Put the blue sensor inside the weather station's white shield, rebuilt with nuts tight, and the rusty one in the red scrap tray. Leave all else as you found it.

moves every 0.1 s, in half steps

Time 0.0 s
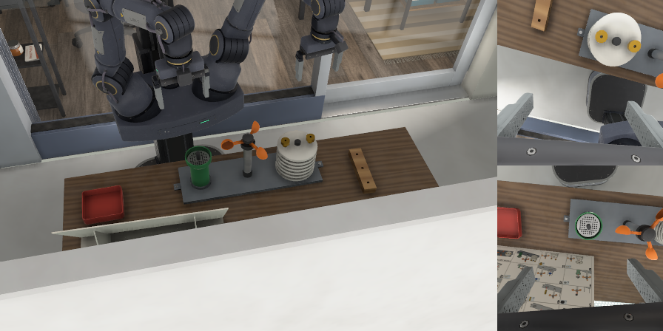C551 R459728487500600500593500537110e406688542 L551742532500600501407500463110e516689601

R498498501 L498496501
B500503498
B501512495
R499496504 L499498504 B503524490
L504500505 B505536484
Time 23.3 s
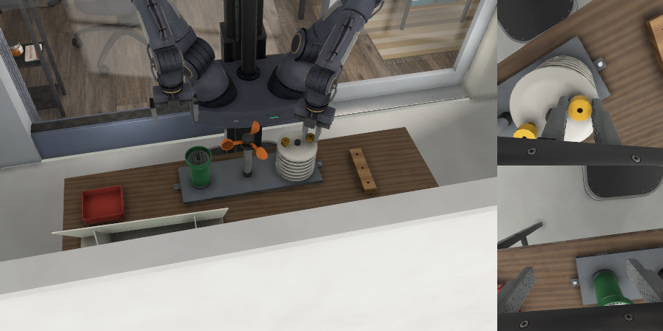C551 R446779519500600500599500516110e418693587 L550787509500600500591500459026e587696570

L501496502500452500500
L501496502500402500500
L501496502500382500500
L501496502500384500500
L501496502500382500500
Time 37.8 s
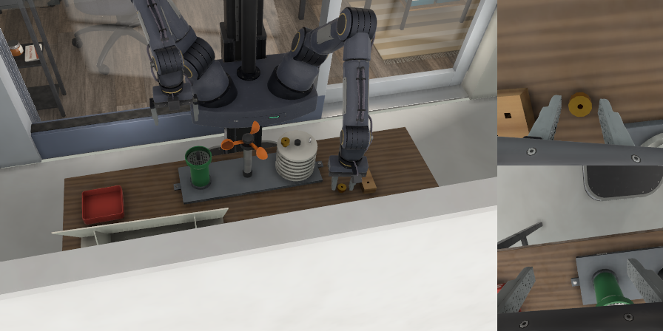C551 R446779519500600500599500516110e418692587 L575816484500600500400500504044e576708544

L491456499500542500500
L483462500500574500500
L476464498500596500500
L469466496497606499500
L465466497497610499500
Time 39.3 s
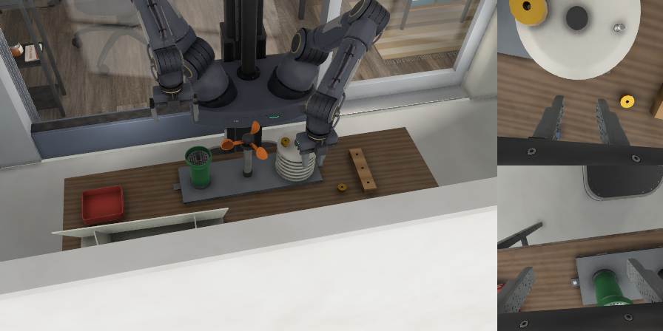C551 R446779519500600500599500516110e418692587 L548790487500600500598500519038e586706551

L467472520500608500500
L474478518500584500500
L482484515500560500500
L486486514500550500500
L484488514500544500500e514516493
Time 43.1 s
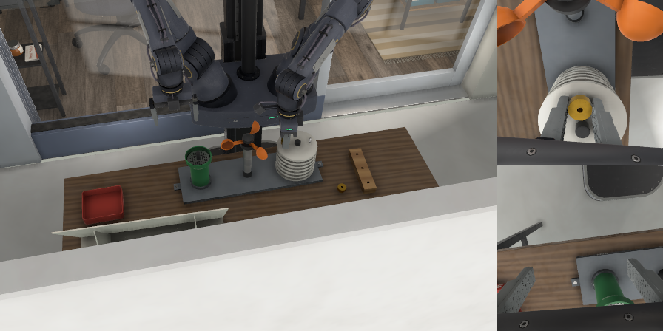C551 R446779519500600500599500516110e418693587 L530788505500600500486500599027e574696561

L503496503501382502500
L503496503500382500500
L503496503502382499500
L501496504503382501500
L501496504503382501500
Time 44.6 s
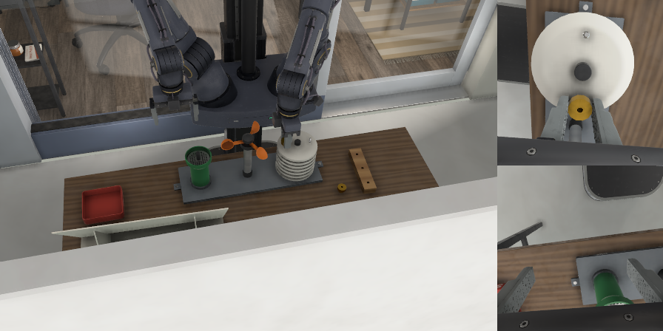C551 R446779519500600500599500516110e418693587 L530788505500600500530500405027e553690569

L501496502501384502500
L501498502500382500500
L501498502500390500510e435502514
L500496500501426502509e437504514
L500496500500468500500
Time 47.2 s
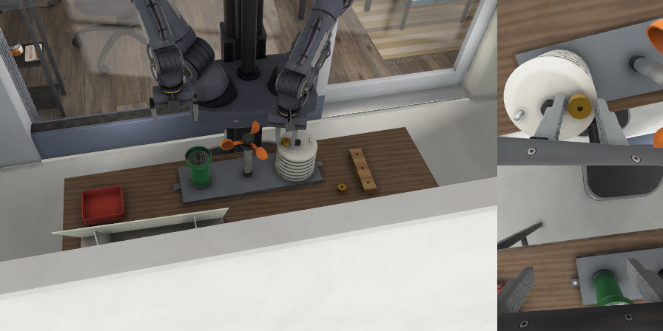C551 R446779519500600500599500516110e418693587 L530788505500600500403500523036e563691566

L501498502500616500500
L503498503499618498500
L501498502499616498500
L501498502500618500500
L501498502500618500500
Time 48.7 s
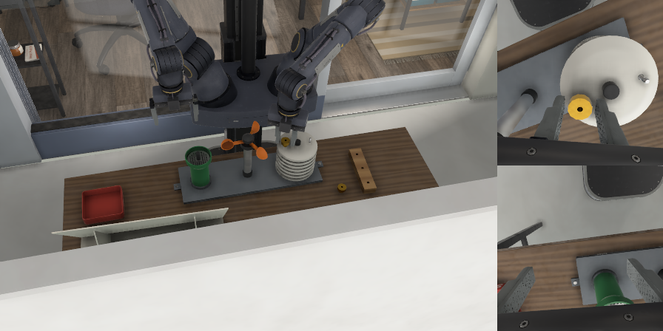C551 R446779519500600500599500516110e418693587 L530788505500600500593500463036e582701557

L501498502500572500500
L501498502500532500500
L501498504500508500500
hold
hold
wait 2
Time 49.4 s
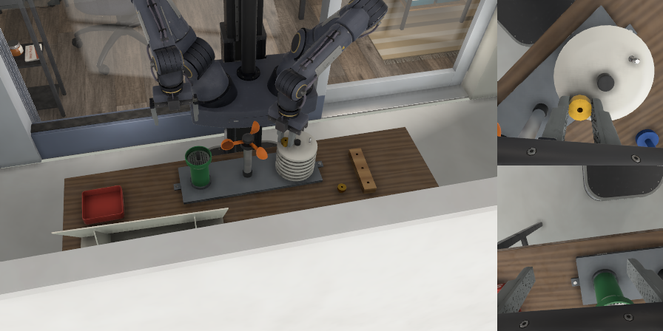C551 R446779519500600500599500516110e418693587 L530788505500600500581500442025e584702556

L501496502500452500500
L501496502500402500500
L501496502500382500500
L501496502500384500500
L501496502501382502500
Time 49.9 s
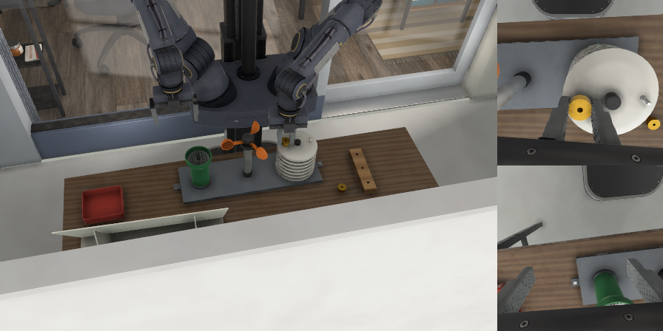C551 R446779519500600500599500516110e418693587 L530788505500600500599500517025e580699558

L501496502501382502500
L503496501501380502500
L503496501500382500500
L503496501500384500500
L503496501500380500500
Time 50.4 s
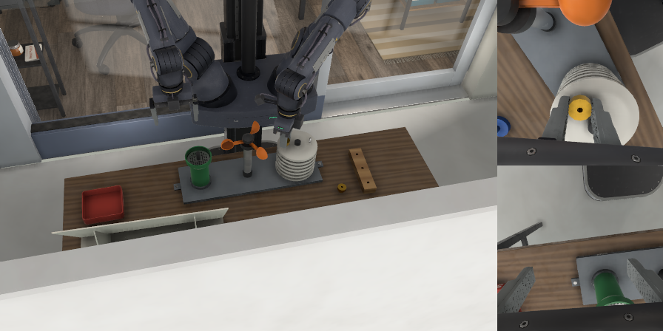C551 R446779519500600500599500516110e418693587 L530788505500600500540500592025e573695561

L503496503500382500500
L503496503501382502500
L503496503501384502500
L503496503500382500500
L503496503502380499500
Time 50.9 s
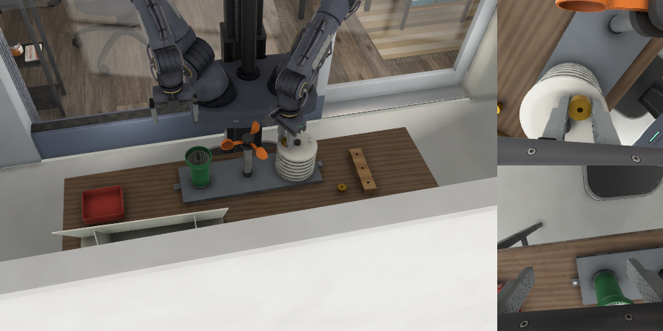C551 R446779519500600500599500516110e418693587 L530788505500600499428500570025e567693564

L501496504503384501500
L501496504501386502500
L501496504501384502500
L501496504501382502500
L501496504501384502500
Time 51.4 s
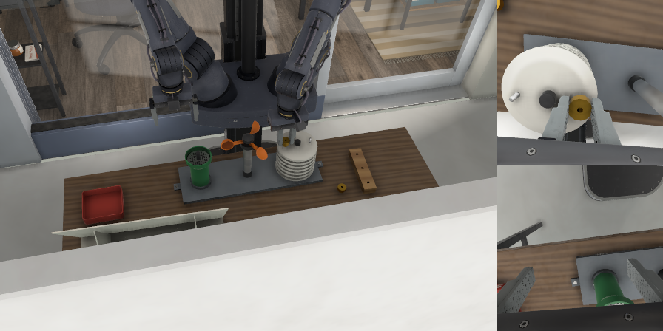C551 R446779519500600500599500516110e418693587 L530788505501600499405500468025e561691567

L501496504501382502500
L499496504501384502500
L499496504501382504500
L499496504501382504500
L499496503501382502500
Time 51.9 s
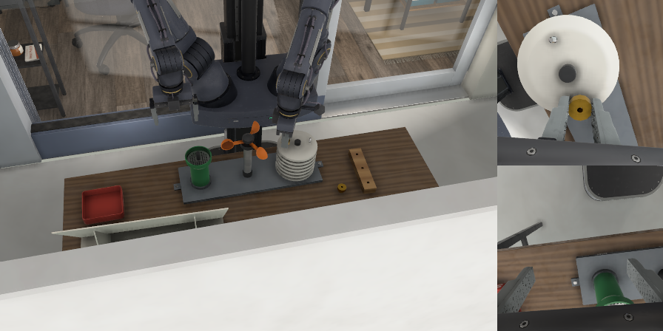C551 R446779519500600500599500516110e418693587 L530788505500600500485500401025e553689570

L499496503500382500500
L501496502501382502500
L501496502501382502500
L501496502500382500500e449504512
L501498502500390500511e425510516
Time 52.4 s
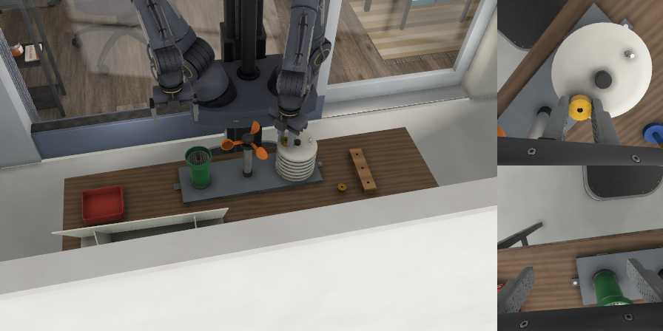C551 R446779519500600500599500516110e418693587 L530788505500600500575500434025e542689573

L500496500500428500500e433512513
L500496500500470500500
Le485504501
hold
hold
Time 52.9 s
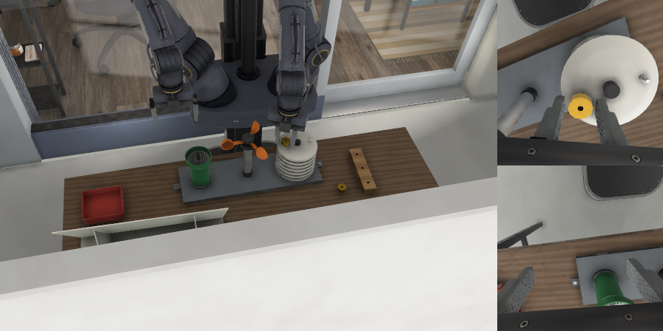C551 R446779519500600500599500516110e418693587 L530787505500600500596500473036e532691574

L503498503500500500500
hold
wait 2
L501498502500550500500e499500498
L501498502500598500500
L501498504500614500500
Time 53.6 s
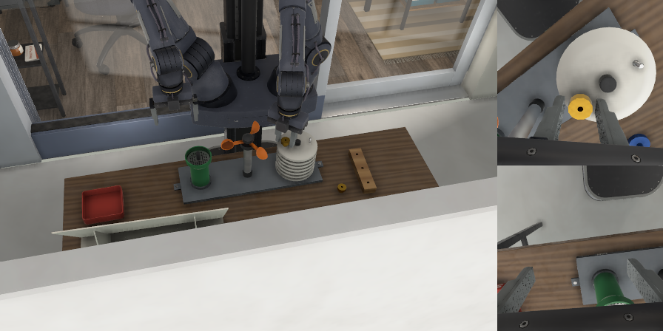C551 R446779519500600500599500516110e418693587 L530788505500600500581500442036e534691574

L503496503498618501500
L503496501498616501500
L501496502500618500500
L501498502499616498500
L501498502498614501500
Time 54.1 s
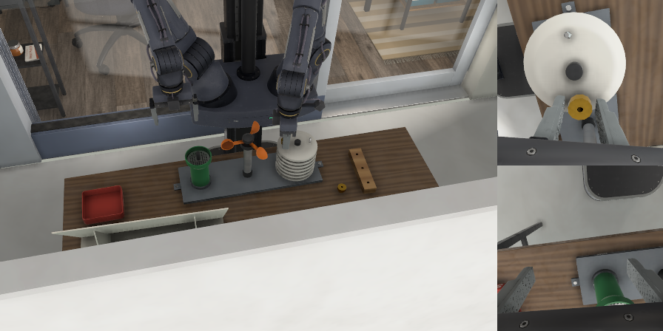C551 R446779519500600500599500516110e418693587 L530787505500600500484500401036e547689571

L501496502500616500500
L501496504500618500500
L501498502500618500500
L501498502498616501500
L501498502498618501500
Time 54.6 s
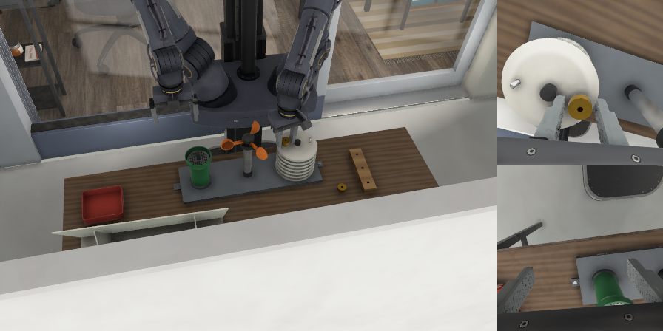C551 R446779519500600500599500516110e418693587 L530787505500600500405500470036e557690568

L501498504499616498500
L501496502499616498500
L501496502500618500500
L503498501500618500500
L503498501498618501500
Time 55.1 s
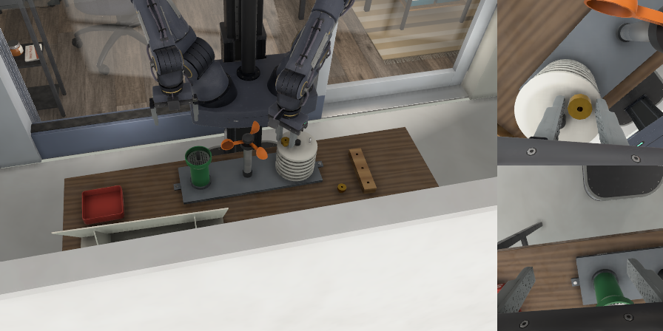C551 R446779519500600500599500516110e418693587 L530787505500600500430500571036e564692565

L501496502498616501500
L499496504500618500500
L501498502499616498500
L501498502499616498500
L501498502500616500500
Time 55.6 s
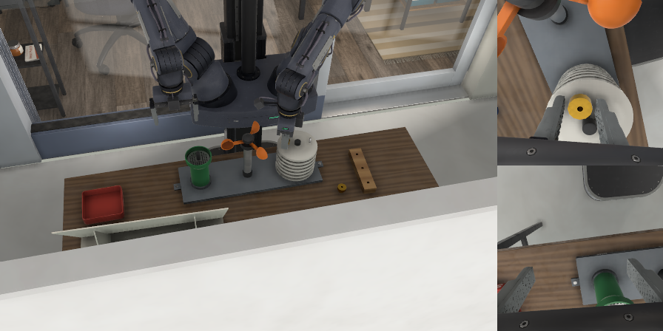C551 R446779519500600500599500516110e418693587 L530787505500600500531500595036e571694563

L501498502498616501500
L501498504498618501500
L501498504500618500500
L501498502500616500500
L501496502498618501500
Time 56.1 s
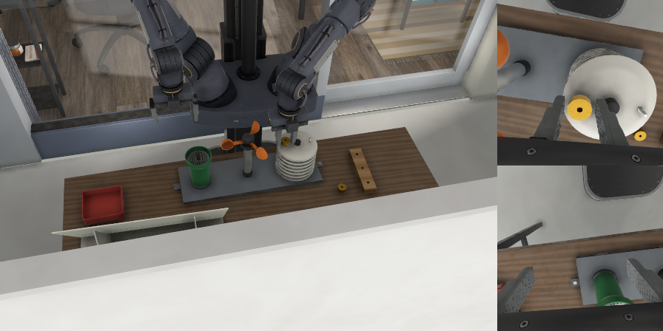C551 R446779519500600500599500516110e418693587 L530787505500600500599500516036e577697560

L501496502498618501500e516510490
L501498502500608500480
L501498502499570498500
L501498502500530500500
L501498502500508500500
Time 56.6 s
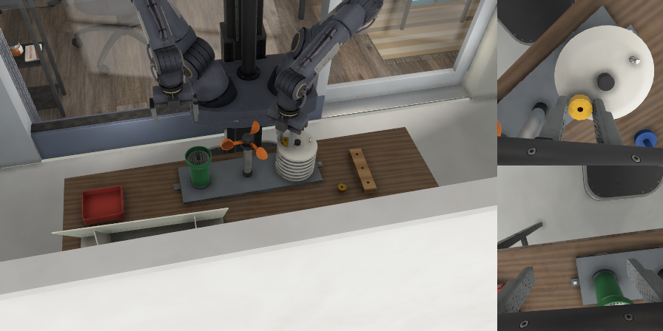C551 R446779519500600500599500516110e418693587 L530787505500600500582500442027e581700558

hold
hold
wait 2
L501498502500452500500
L501498502500402500500
L501498502501384502500
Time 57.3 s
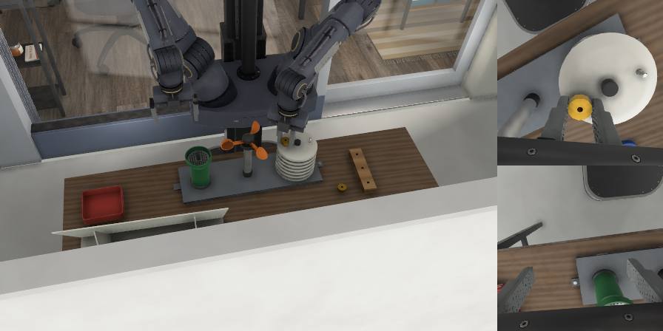C551 R446779519500600500599500516110e418692587 L530787505500600500596500473027e579698559

L501498502501382502500
L501498502500382500500
L501498502500384500500
L501498502501382502500
L501498502501382502500
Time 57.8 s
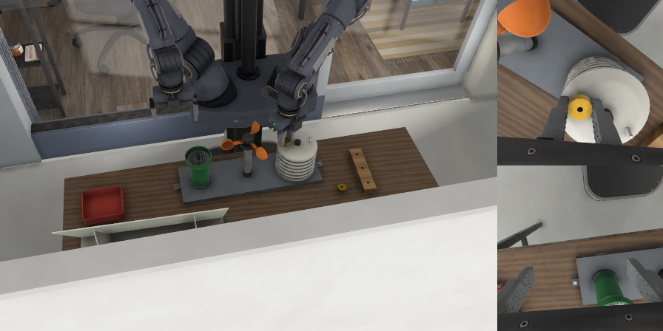C551 R446779519500600500599500516110e418692587 L530787505500600500568500573027e573695562

L501496502501382502500
L501496502500382500500
L501496504500382500500
L501496504500380500500
L501496504500384500500
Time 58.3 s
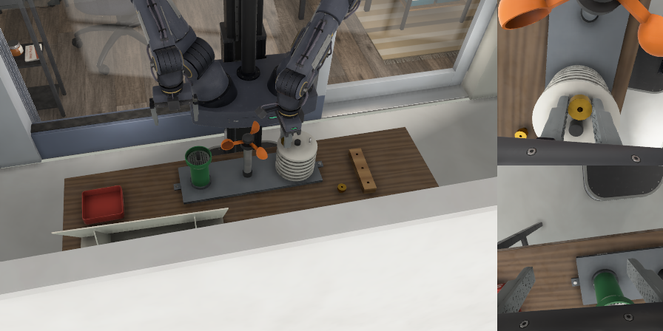C551 R446779519500600500599500516110e418693587 L530787505500600500465500594027e567692565

L501496504501382502500
L501496504501384502500
L501496504501384502500
L501496504503384501500
L501496504503384501500e467496509
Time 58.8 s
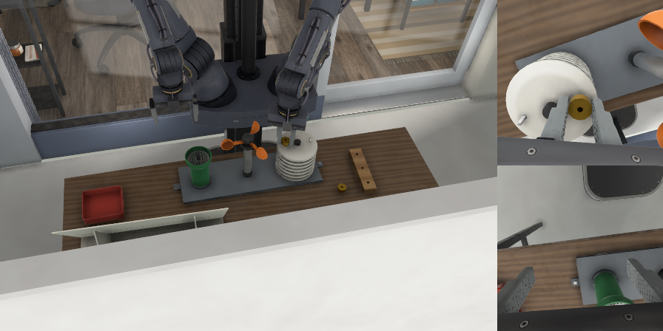C551 R446779519500600500599500516110e418693587 L530787505500600499401500511027e560690567

L501496504501382502500
L501496504501384502500
L501498504501384502500
L501496502501384502500
L501496502501384502500
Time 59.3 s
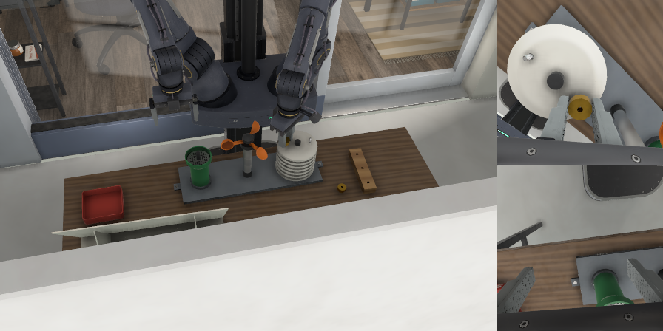C551 R446779519500600500599500516110e418693587 L530787505500600500445500417027e552689570

L501496502501382502500
L501498502500382500500
L501498502500384500500
L501498502500382500500
L501498502500382500500e449506512
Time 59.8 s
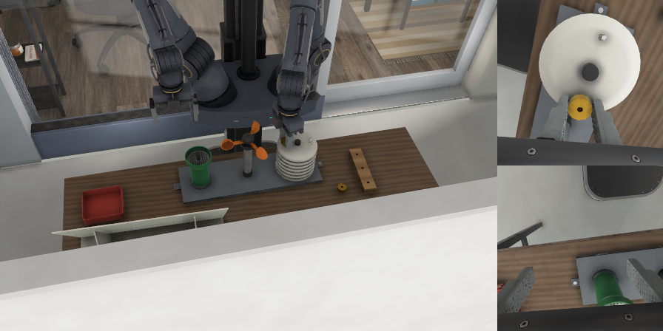C551 R446779519500600500599500516110e418693587 L530787505500600500550500413027e541690573

L501498502501384502500
L501498502501390502510e440512510
L501498502500428500509
L501498502500468500500e470508504
hold
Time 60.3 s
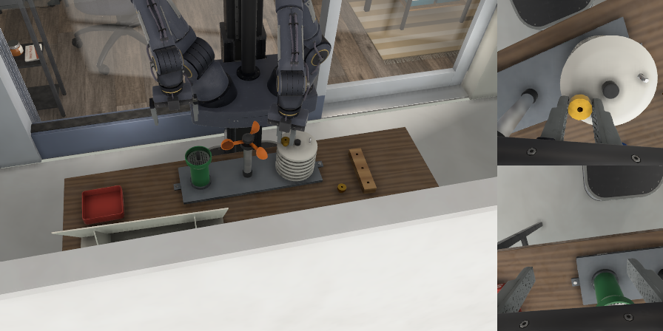C551 R446779519500600500599500516110e418693587 L530787505500600500596500473027e529692575

hold
hold
L503496501
hold
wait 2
L501498504500548500500
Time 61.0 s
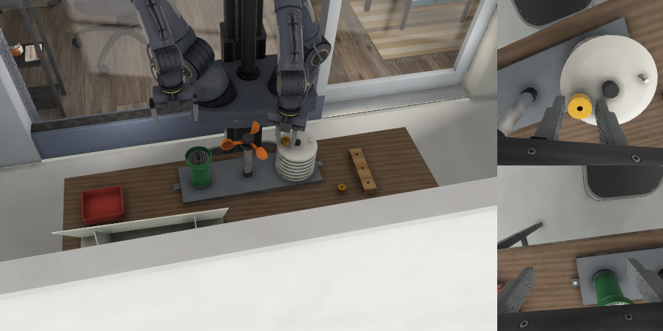C551 R446779519500600500599500516110e418693587 L530787505500600500596500473036e529692575

L501498504500598500500
L503498501500616500500
L503496501498616501500
L501496502498618501500
L501498504499616498500
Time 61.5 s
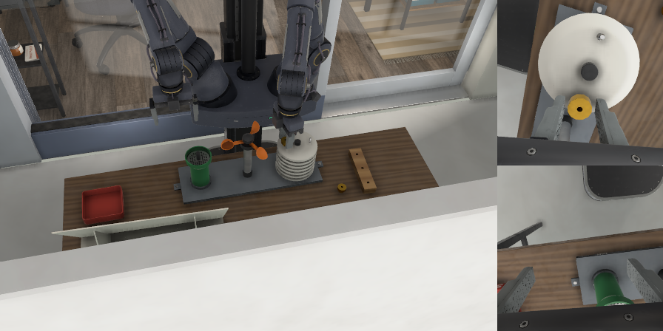C551 R446779519500600500599500516110e418693587 L530787505500600500538500408036e541689573

L501498502499618498500
L501496502500616500500
L501496502500616500500
L501498502500618500500
L501498502500618500500
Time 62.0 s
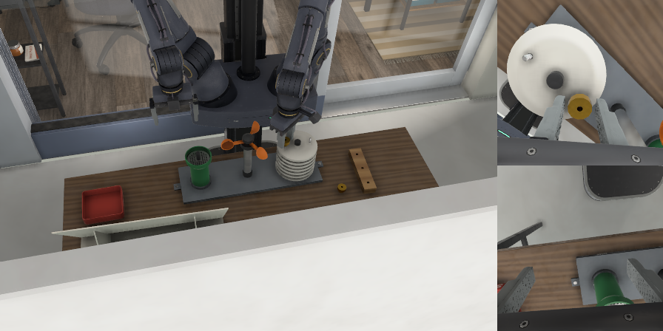C551 R446779519500600500599500516110e418693587 L530787505500600500427500431036e552689570

L503496501498616501500
L503496503498618501500
L501498504500618500500
L501498502499616498500
L501498502499616498500e518504491
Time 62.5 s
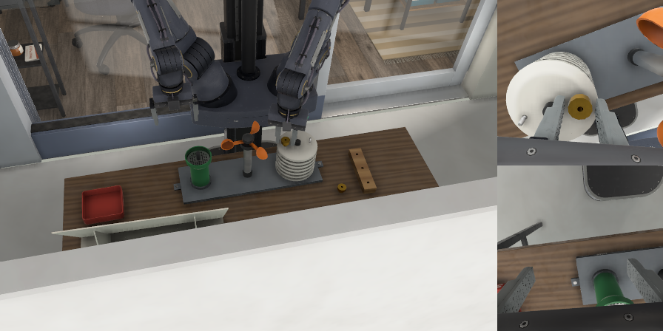C551 R446779519500600500599500516110e418693587 L530787505500600500406500534036e561691567

L501498504500618500500
L501498502500616500500
L503498501500618500500
L501496502500618500500
L501496502498618501500
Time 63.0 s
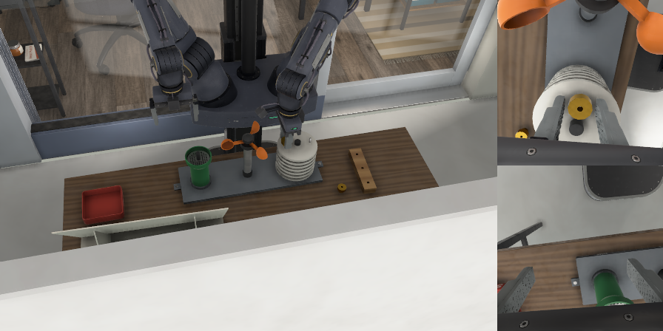C551 R446779519500600500599500516110e418693587 L530787505500600500477500597036e567692564

L501498502498616501500
L501498504499616498500
L501498504499618498500
L501498502498616501500
L501498502498618501500
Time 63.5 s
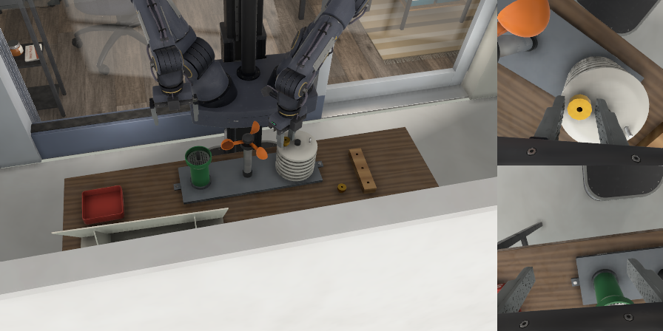C551 R446779519500600500599500516110e418693587 L530787505500600500583500556036e574695562

L501496502500618500500
L501496502500618500500e516510490
L501498502500616500500
L499498504500608500480
L501498502498570501500
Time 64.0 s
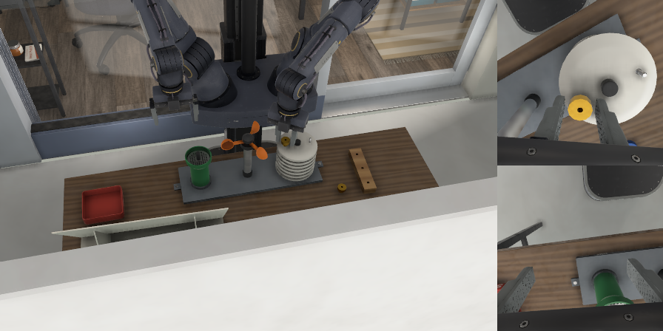C551 R446779519500600500599500516110e418693587 L530787505500600500589500454036e579698559

L501498502498532501500
L501496502500508500500
hold
L501496502500500500500
hold
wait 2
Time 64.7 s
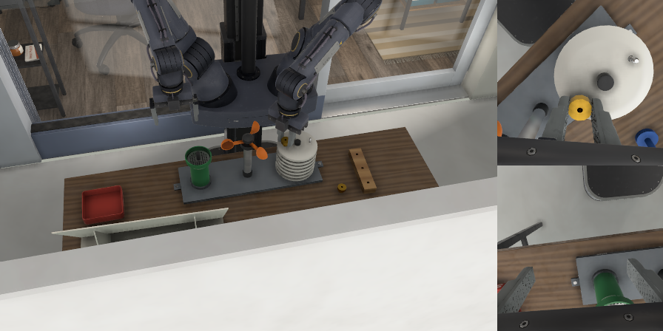C551 R446779519500600500599500516110e418693587 L530787505500600500581500442025e580699558

L501496502500452500500
L501496502500402500500
L501496502500382500500
L501496502500382500500
L501496502501384502500
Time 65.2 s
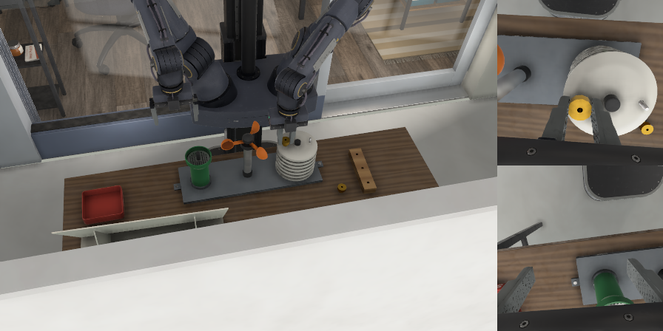C551 R446779519500600500599500516110e418693587 L530787505500600500596500528025e576696561

L501496502501380502500
L503496501501384502500
L503496501501382502500
L503496501501382502500
L503496501500382500500
